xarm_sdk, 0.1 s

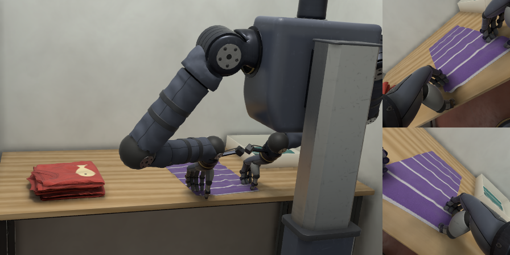R 440 -80 15, 3 4 -100, 99 14 4, 38, tips 16 24 123, 21 77 125, 4 79 125, -12 80 122, -28 82 109. L 389 115 21, 4 -5 -100, -100 -1 -4, 45, tips 15 -17 124, 21 -76 126, 4 -76 125, -12 -77 122, -28 -79 109. Base. Camera -979 650 610, 92 -32 -24, -31 -95 7
right.set_servo_cartesian([439.6, -80.2, 15.5, 177.8, -2.1, 97.9])
right.set_gripper_position(340)
right.move_thumb(15.8, 24.2, 123.5)
right.move_index(20.8, 76.7, 125.5)
right.move_middle(3.7, 78.5, 125.2)
right.move_ring(-12.2, 79.8, 121.8)
right.move_little(-27.5, 82.0, 109.4)
left.set_servo_cartesian([389.4, 115.4, 20.8, -177.9, -3.0, -89.4])
left.set_gripper_position(395)
left.move_thumb(14.8, -16.8, 124.1)
left.move_index(20.8, -76.4, 125.7)
left.move_middle(4.0, -76.3, 125.4)
left.move_ring(-12.3, -76.8, 121.7)
left.move_little(-27.7, -79.1, 109.4)
base.move(0.0, 0.0, 0.0)

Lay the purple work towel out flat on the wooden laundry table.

right.set_servo_cartesian([435.6, -81.0, 14.4, 177.9, -2.0, 97.8])
right.set_gripper_position(476)
right.move_thumb(14.8, 11.2, 124.5)
right.move_index(20.8, 80.6, 125.7)
right.move_middle(3.7, 80.4, 125.9)
right.move_ring(-12.2, 81.1, 121.7)
right.move_little(-27.4, 83.0, 109.3)
left.set_servo_cartesian([385.7, 114.6, 18.7, -180.4, -2.9, -89.3])
left.set_gripper_position(396)
left.move_thumb(14.7, -16.0, 123.9)
left.move_index(20.6, -76.8, 125.2)
left.move_ring(-13.0, -76.2, 122.2)
left.move_little(-27.6, -79.3, 109.4)
base.move(0.1, 0.0, 0.0)
